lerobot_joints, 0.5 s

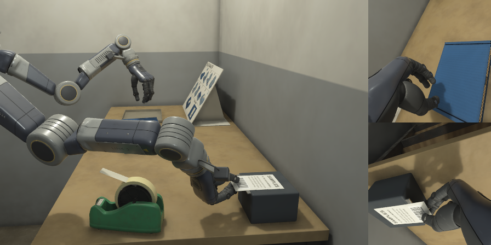R joints 28 57 22 39 21 -79 120, 689 -452 75, 92 35 -20, -23 6 -97, 1, tips 15 38 125, 24 52 126, 6 55 125, -10 40 66, -21 39 60. L joints 2 61 14 63 19 -106 -56, 617 195 167, -3 4 -100, -59 80 5, 24, tips 15 -28 124, 23 -66 126, 6 -66 125, -10 -40 66, -21 -39 59. Torso joints 529. Base. Camera 340 -1063 422, 33 90 -27, 94 -35 -1
{"right_j1.pos": 27.6, "right_j2.pos": 57.3, "right_j3.pos": 22.1, "right_j4.pos": 38.7, "right_j5.pos": 21.4, "right_j6.pos": -79.1, "right_j7.pos": 119.8, "right_grip.pos": 1, "right_thumb_x.pos": 15.1, "right_thumb_y.pos": 38.1, "right_thumb_z.pos": 124.6, "right_index_x.pos": 24.3, "right_index_y.pos": 52.2, "right_index_z.pos": 125.8, "right_middle_x.pos": 5.9, "right_middle_y.pos": 55.2, "right_middle_z.pos": 125.4, "right_ring_x.pos": -10.1, "right_ring_y.pos": 40.4, "right_ring_z.pos": 66.1, "right_little_x.pos": -21.2, "right_little_y.pos": 38.8, "right_little_z.pos": 59.5, "left_j1.pos": 1.8, "left_j2.pos": 60.6, "left_j3.pos": 13.9, "left_j4.pos": 63.1, "left_j5.pos": 18.8, "left_j6.pos": -106.0, "left_j7.pos": -56.0, "left_grip.pos": 25, "left_thumb_x.pos": 15.3, "left_thumb_y.pos": -27.6, "left_thumb_z.pos": 124.2, "left_index_x.pos": 23.5, "left_index_y.pos": -66.5, "left_index_z.pos": 125.7, "left_middle_x.pos": 6.0, "left_middle_y.pos": -65.8, "left_middle_z.pos": 125.5, "left_ring_x.pos": -9.7, "left_ring_y.pos": -40.5, "left_ring_z.pos": 66.1, "left_little_x.pos": -21.4, "left_little_y.pos": -39.1, "left_little_z.pos": 59.3, "t1.pos": 529.5, "forward.pos": 0.0, "left.pos": 0.0, "turn_left.pos": 0.0}

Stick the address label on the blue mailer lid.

{"right_j1.pos": 27.2, "right_j2.pos": 55.9, "right_j3.pos": 22.2, "right_j4.pos": 42.0, "right_j5.pos": 21.5, "right_j6.pos": -80.9, "right_j7.pos": 120.4, "right_grip.pos": 0, "right_thumb_x.pos": 17.0, "right_thumb_y.pos": 53.3, "right_thumb_z.pos": 119.2, "right_index_x.pos": 21.3, "right_index_y.pos": 43.9, "right_index_z.pos": 122.6, "right_middle_x.pos": 6.1, "right_middle_y.pos": 47.4, "right_middle_z.pos": 122.2, "right_ring_x.pos": -10.1, "right_ring_y.pos": 40.4, "right_ring_z.pos": 63.1, "right_little_x.pos": -20.2, "right_little_y.pos": 38.8, "right_little_z.pos": 56.5, "left_j1.pos": 1.8, "left_j2.pos": 60.5, "left_j3.pos": 13.9, "left_j4.pos": 63.3, "left_j5.pos": 18.8, "left_j6.pos": -106.2, "left_j7.pos": -55.9, "left_grip.pos": 24, "left_thumb_x.pos": 15.4, "left_thumb_y.pos": -27.2, "left_thumb_z.pos": 124.3, "left_index_x.pos": 23.2, "left_index_y.pos": -65.8, "left_index_z.pos": 125.9, "left_middle_x.pos": 6.0, "left_middle_y.pos": -66.0, "left_middle_z.pos": 125.6, "left_ring_x.pos": -9.7, "left_ring_y.pos": -40.5, "left_ring_z.pos": 66.2, "left_little_x.pos": -21.2, "left_little_y.pos": -39.1, "left_little_z.pos": 59.4, "t1.pos": 529.5, "forward.pos": 0.0, "left.pos": 0.1, "turn_left.pos": 0.0}
